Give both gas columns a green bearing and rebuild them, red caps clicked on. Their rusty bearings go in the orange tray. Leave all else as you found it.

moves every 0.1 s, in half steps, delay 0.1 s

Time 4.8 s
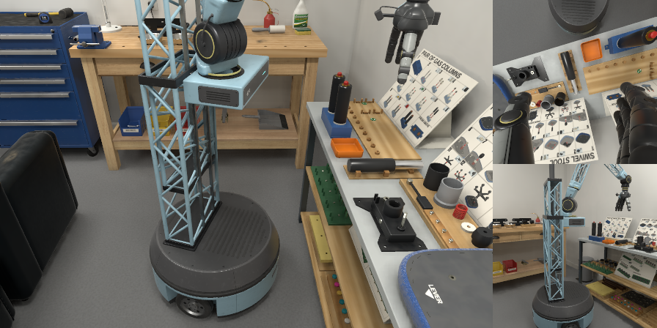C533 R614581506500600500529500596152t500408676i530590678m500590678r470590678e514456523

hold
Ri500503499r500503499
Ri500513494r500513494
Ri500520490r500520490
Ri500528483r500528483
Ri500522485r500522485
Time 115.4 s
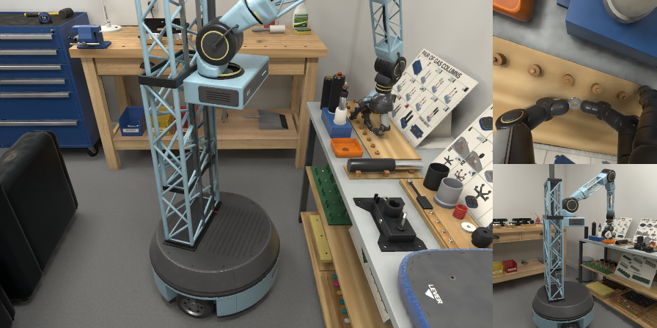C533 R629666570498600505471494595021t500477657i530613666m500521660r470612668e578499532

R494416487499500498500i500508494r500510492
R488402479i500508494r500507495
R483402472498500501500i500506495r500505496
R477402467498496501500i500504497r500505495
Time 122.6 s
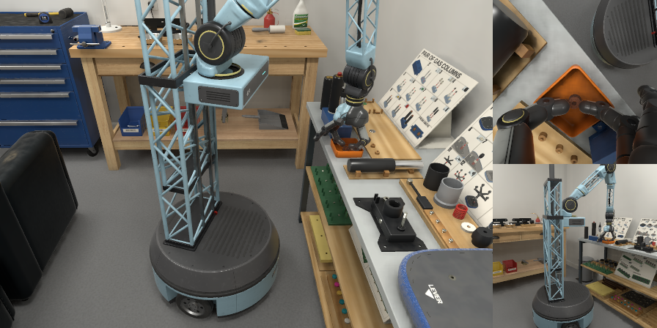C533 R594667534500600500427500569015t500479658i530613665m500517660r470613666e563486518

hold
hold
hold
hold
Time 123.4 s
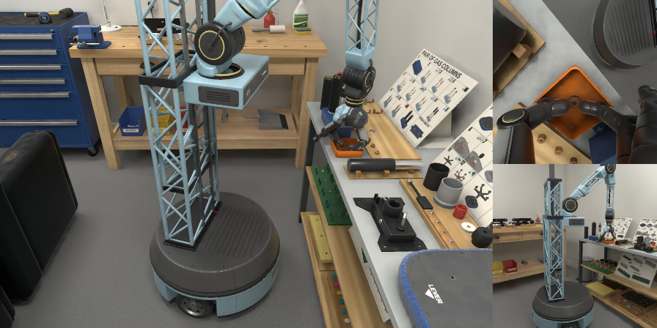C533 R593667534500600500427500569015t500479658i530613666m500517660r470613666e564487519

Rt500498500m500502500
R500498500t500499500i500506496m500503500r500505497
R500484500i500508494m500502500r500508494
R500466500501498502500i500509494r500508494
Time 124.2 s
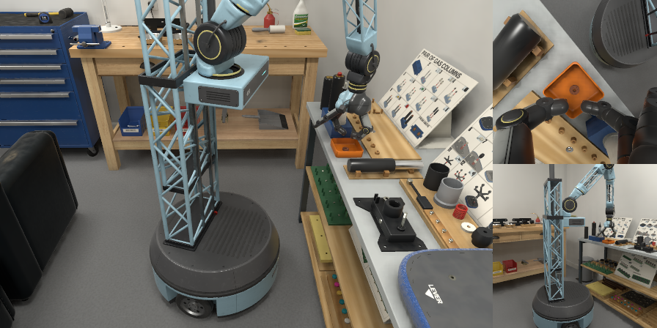C533 R594651535499600500427499568019t500478658i530624658m500520660r470624658e553479513

R515394529502500503500e423450502
R519398541i500503497r500503497e435458511
R525406554i500504496r500503497
R531414562
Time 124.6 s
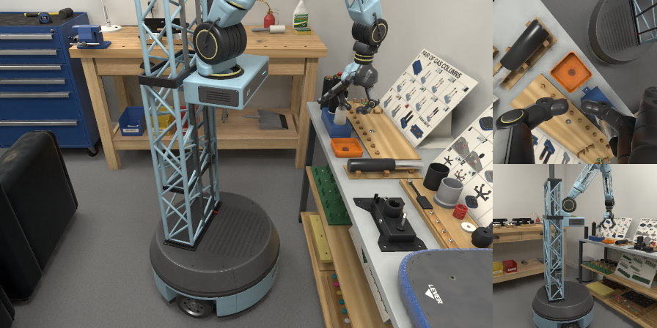C533 R597627543499600501427499568019t500478658i530622660m500520660r470622659e534466515

R537428573504500502500
R540440583
R545456592502496503500
R547468598501490502500
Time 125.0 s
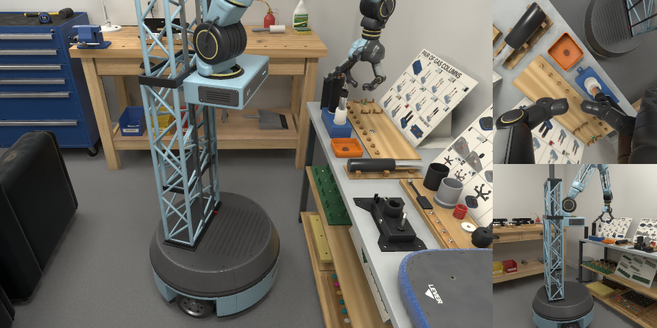C533 R605614560497600502426497567019t500478658i530622660m500520660r470622659e533464521

R548484600501484502500
R547496601503480500500
R548510600503478500500
R547520598501478502500
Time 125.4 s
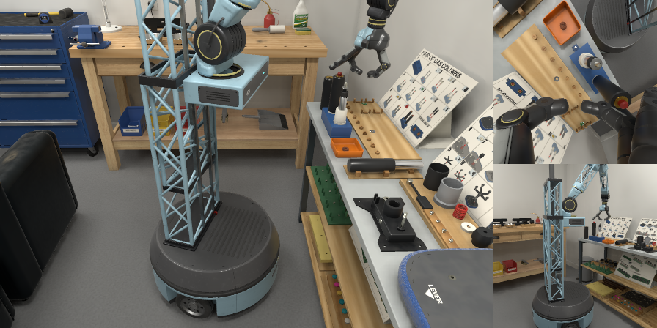C533 R615612582496600502418495556019t500478658i530622660m500520660r470622659e546470526

R546530596500476500500
R545536595502474499500
R542544592503472500500
R542550589503472500500
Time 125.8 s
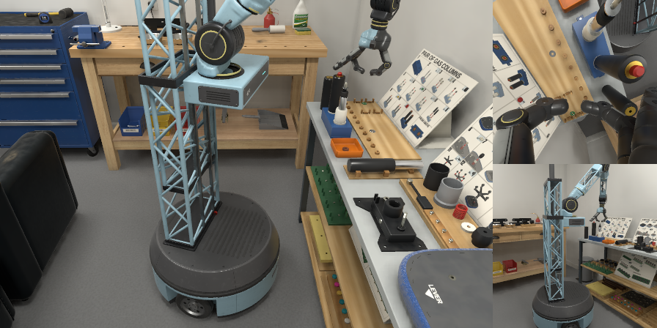C533 R623618600495600502410494542019t500478658i530622660m500520660r470622659e559479532

R543558586502474499500
R540562583502474499500
R537568578502474499500
R536572574500474497500
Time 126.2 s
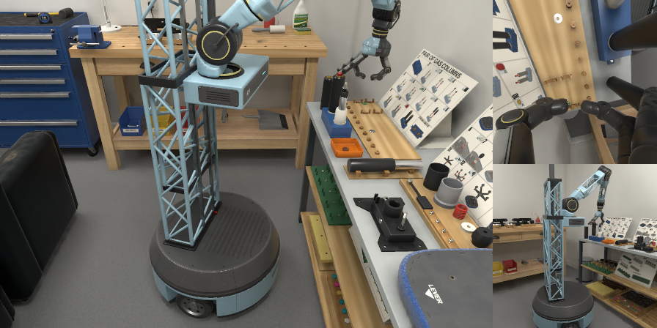C533 R632633620493600501402493521019t500478658i530622660m500520660r470622659e579498544

R533576571500476497500
R529582566500478497500
R526586556500480497500
R522584544500482497500
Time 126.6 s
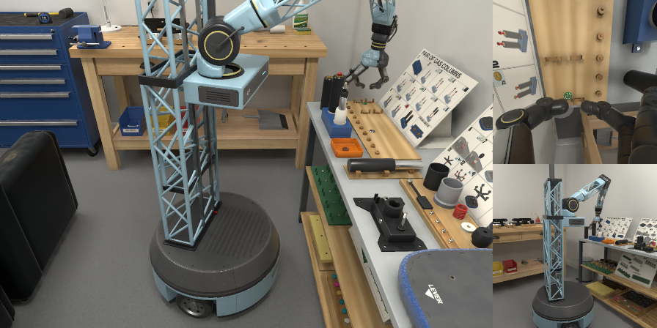C533 R638650635493600500400493504019t500478658i530622660m500520660r470622659e590515557

R514568527502488499500
R507546512502494499500
R501520502
R500504500
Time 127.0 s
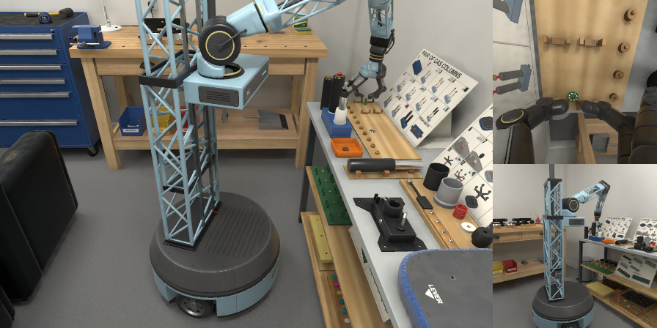C533 R640661639493600499400493498019t500478658i530622660m500520660r470622659e593524561

R502498499500500497500
hold
hold
hold
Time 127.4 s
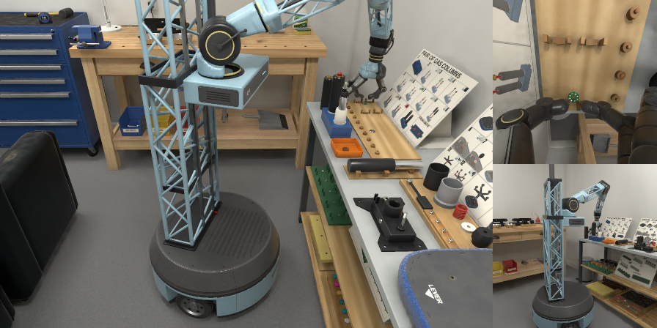C533 R640661639494600500400494498019t500478658i530622660m500520660r470622659e593524561

R499510498t500499500m500502499
R500518500t500498500m500503499
R502524499
R502524499
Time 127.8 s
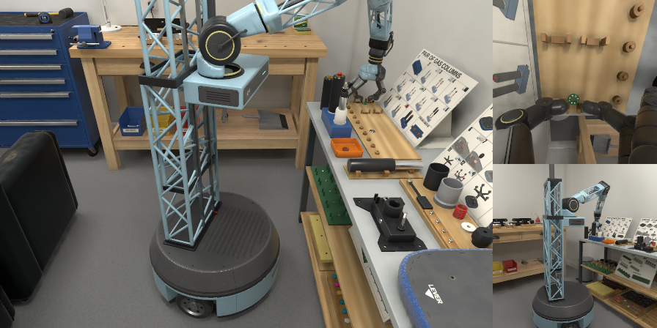C533 R641663639494600500400494498022t500477658i530622660m500522660r470622659e594525562

R499524498
R498520501
R500512500
Rt500499501
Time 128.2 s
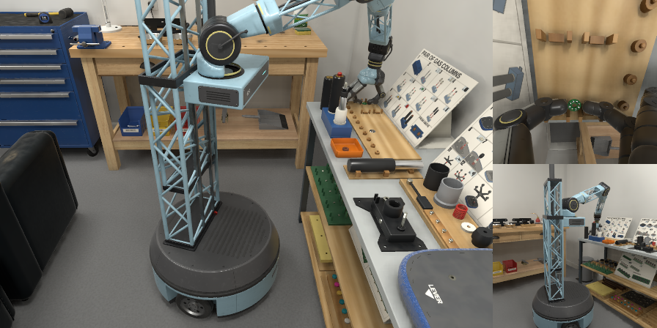C533 R641668638494600500400494498023t500477657i530622660m500523660r470622659e595528563

hold
Rt500498502
hold
Rt500500502i500503497m500499501r500503497
R498502501t500504501m500496500
Rm500495500
R498502501m500495500r500503497
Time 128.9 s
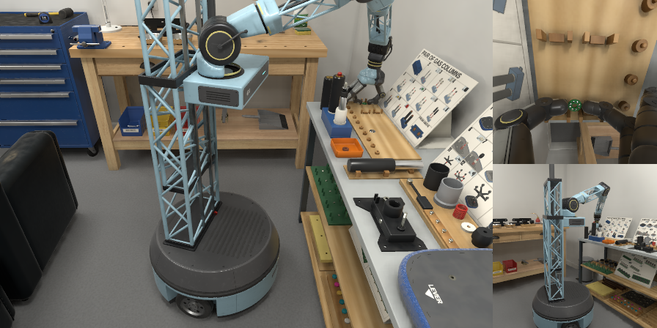C533 R641668639494600500400494498020t500478657i530621660m500521660r470622660e595528563

Rt500503501m500495500
Rt500499500i500503497m500499499r500503497
Ri500501499m500498499r500501499
Ri500499500r500499500
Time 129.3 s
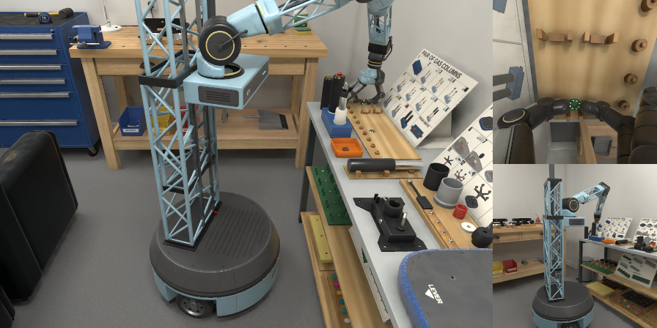C533 R641668639494600500400494498016t500479658i530621660m500518660r470621660e595528563

Rt500501500i500499501r500499501
hold
hold
R499498498
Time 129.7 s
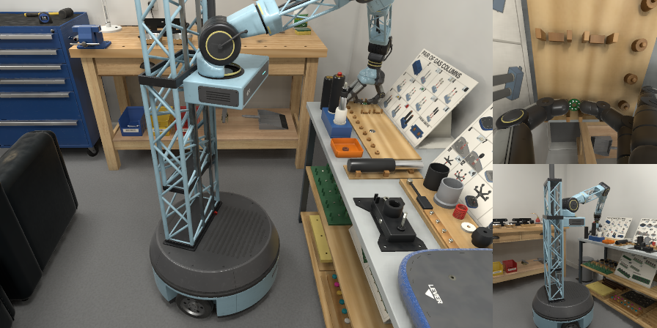C533 R641668639494600500400494498016t500479657i530617663m500518660r470618663e595528563

R500494497i500499500m500498499r500499500
R501488494
R501484494m500498499
R499488496i500496503r500496503
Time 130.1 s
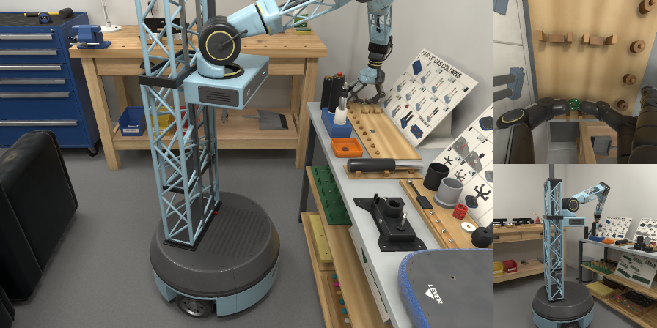C533 R641666638494600500400494498015t500479657i530617663m500517659r470617663e594526562

hold
hold
hold
Rm500498500
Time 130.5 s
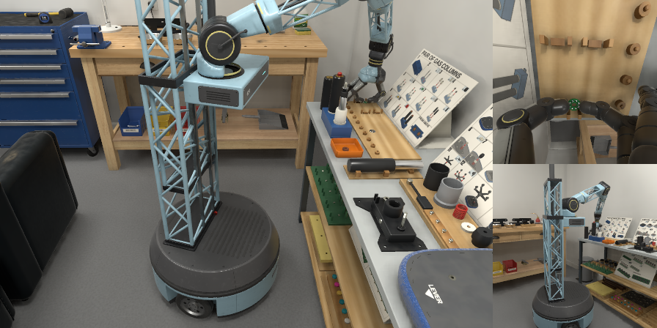C533 R641665638494600500400494498015t500479657i530613666m500517659r470613666e594526561

hold
R500496500
R499482498
R498462494500504500500
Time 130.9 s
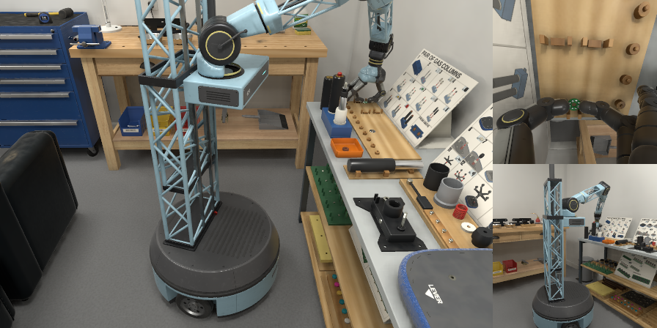C533 R641664638494600500400494498015t500479657i530613666m500517660r470613666e594525561

R494434482500514500500
R490416467500522500500
R484410451500526500500
R478414441501530502500
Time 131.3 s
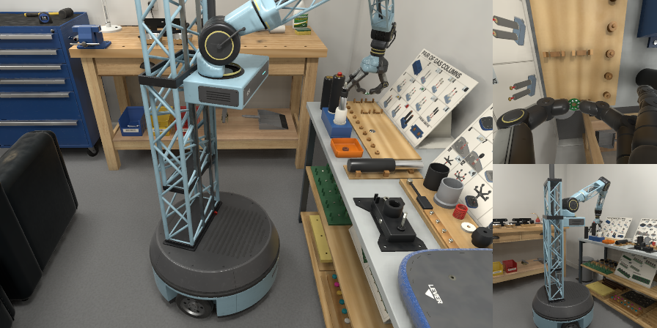C533 R639648631495600501401495512015t500479657i530613666m500517660r470613666e588511555

R472420433501532502500
R468426428500534503500
R464430426500534503500
R460434424500532503500
